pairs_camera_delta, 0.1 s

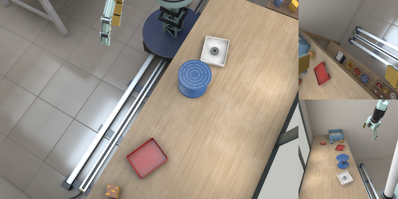R -149 -250 970, -19 77 61, 10 -60 79, 176. Camera 1139, -8 -35 -93

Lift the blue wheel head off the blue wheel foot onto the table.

position x=+30 y=+7 z=+4 rotation rx=-0.5 ry=+16.1 rz=+7.9 grip=+1
